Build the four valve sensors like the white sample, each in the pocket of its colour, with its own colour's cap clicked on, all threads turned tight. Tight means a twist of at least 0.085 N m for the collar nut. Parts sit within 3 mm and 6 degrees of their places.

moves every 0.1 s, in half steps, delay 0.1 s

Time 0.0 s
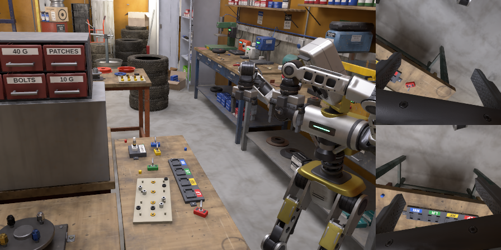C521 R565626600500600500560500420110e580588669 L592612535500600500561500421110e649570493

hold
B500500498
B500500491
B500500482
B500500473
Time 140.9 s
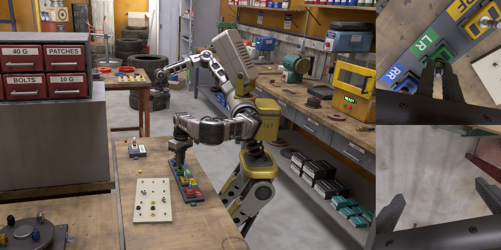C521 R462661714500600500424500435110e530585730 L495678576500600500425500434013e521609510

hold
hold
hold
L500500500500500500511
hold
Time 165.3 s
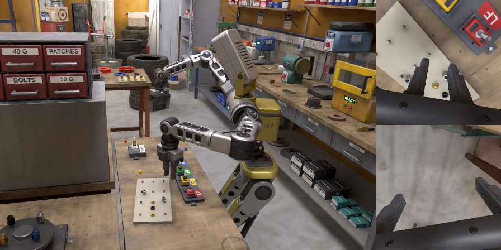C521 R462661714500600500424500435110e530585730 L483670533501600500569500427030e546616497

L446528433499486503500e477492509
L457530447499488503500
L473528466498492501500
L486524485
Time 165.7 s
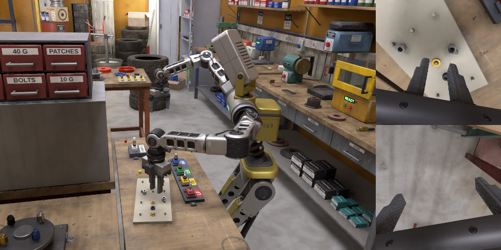C521 R462661714500600500424500435110e530585730 L472676518500600500576500435030e541615498

L493510495
hold
hold
hold
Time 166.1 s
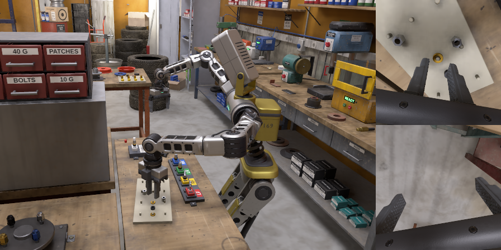C521 R462661714500600500424500435110e530585730 L470679516500600499577499436030e539615499

hold
L500510500
L500520500
L500522500
L500520500
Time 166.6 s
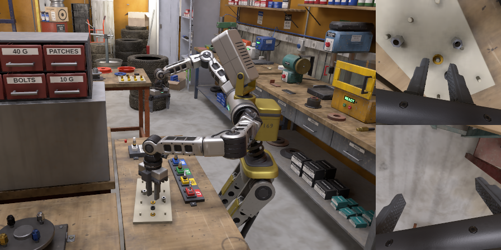C521 R462661714500600500424500435110e530585730 L470681516500600499577499436030e539616499

L500518500
L500516500
L500516500
L500516500
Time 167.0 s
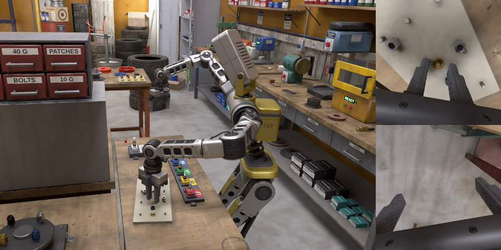C521 R462661714500600500424500435110e530585730 L470685516500600499577499436030e539617499

hold
hold
L500500500500500500470
hold
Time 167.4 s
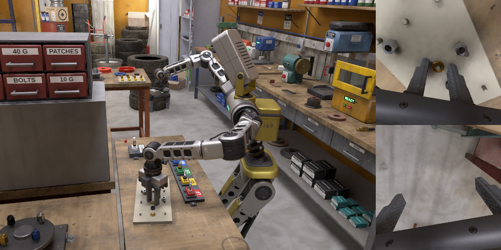C521 R462661714500600500424500435110e530585730 L470687516500600499577499436030e538617499

hold
hold
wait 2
L500474500
L502450504
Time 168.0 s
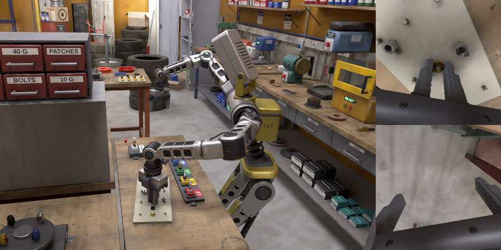C521 R462661714500600500424500435110e530585730 L470687516500600499577499436018e538617499

L512442516
L525448530
L541456549
L552466568
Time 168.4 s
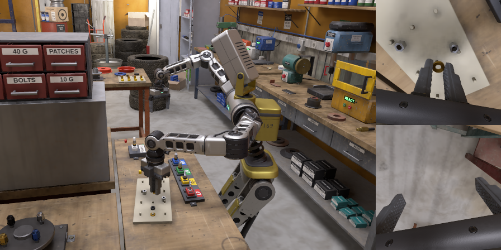C521 R462661714500600500424500435110e530585730 L473676520500600499577500436018e542616498

L558472574
L560476575502500499500
L560476575
L560478575e501488502
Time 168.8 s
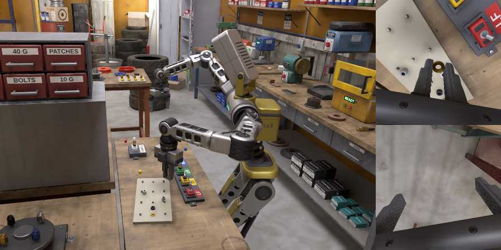C521 R462661714500600500424500435110e530585730 L485669535499600499577500436018e546616496

L558482570e495482504
L552488564
L538500546
L520510528
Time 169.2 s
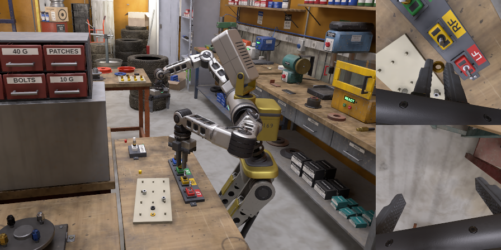C521 R462661714500600500424500435110e530585730 L498665551499600499577500436018e546613497

L509510514
hold
hold
hold
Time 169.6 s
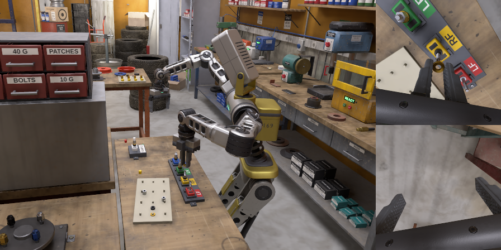C521 R462661714500600500424500435110e530585730 L501667555500600500577500436018e544613497

L499508498
L500518500
L500520500
L500520500
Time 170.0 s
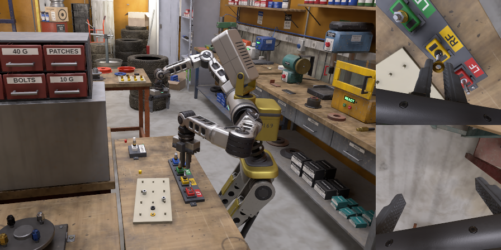C521 R462661714500600500424500435110e530585730 L501669555500600500577500436018e544614497

L500520500
L500522500
L500526500
L500528500
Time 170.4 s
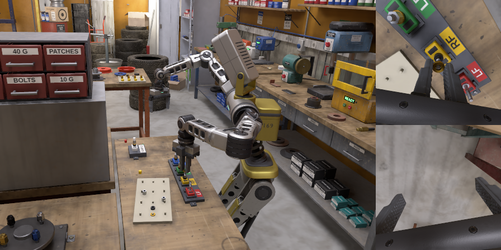C521 R462661714500600500424500435110e530585730 L501674555500600500577500436018e544615497

L500528500
L500526500
L502516499
hold
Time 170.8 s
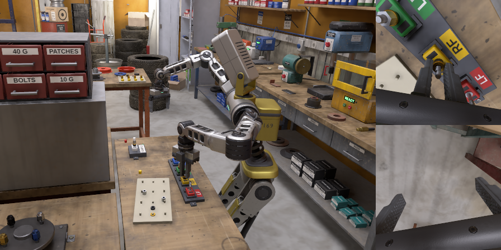C521 R462661714500600500424500435110e530585730 L501680554500600500577500436018e543616497

L500500500
hold
L500500500500500500511
hold
L500496500
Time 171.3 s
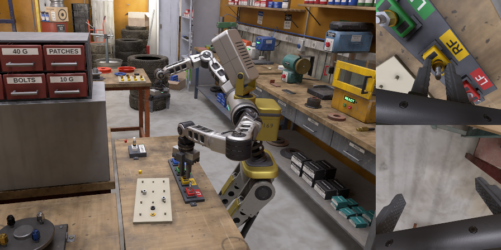C521 R462661714500600500424500435110e530585730 L501680554500600500577500436022e544616497

L498470501
L498444501
L499432498
L497434493500498500500
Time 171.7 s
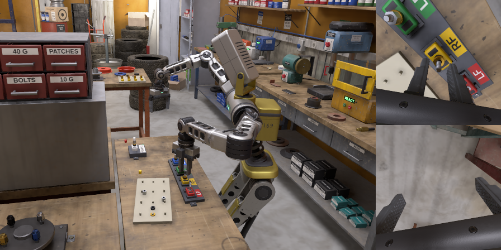C521 R462661714500600500424500435110e530585730 L500675555500600500577500436029e544615497

L486456476499488498500
L475484457499480498500
L462508438500472500500
L455524424500466500500
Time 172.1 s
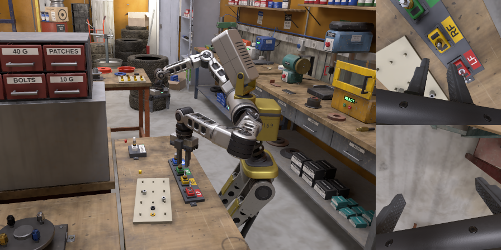C521 R462661715500600500424500435110e530585730 L498664551500600500580500441029e546615497

L452532419500464500500
L452534419498466501500
L454536422498468501500e503498501
L457536429500470500500e496498500
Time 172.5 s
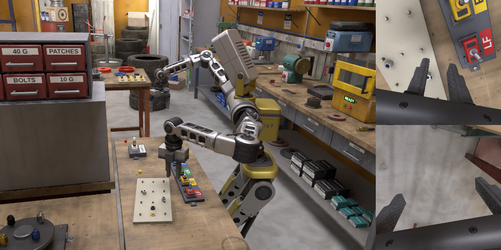C521 R462661714500600500424500435110e530585730 L487670532500600500594500466029e549618495

L470532450499476503500e495500503
L484534470498486501500e494502501
L490518487
hold
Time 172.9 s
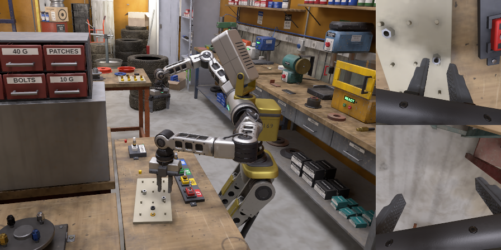C521 R462661714500600500424500435110e530585730 L481678520500600500599500483029e548618496

hold
hold
hold
hold
L500510500
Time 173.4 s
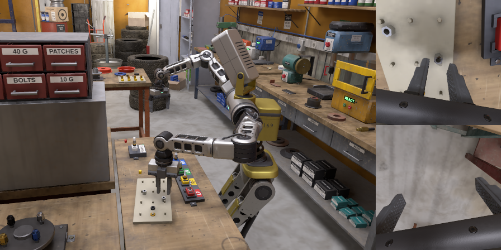C521 R462661714500600500424500435110e530585730 L480678520500600500599500483029e548618496

L501520502
L500522500500502500500
L500518500
L500516500
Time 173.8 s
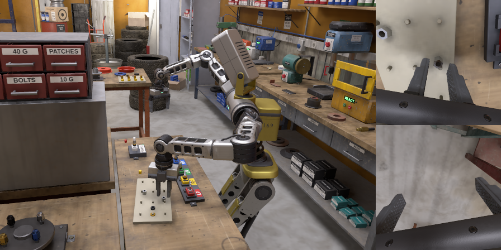C521 R462661714500600500424500435110e530585730 L480682520500600500598500482029e547618496

L500514500
L500508500
hold
hold
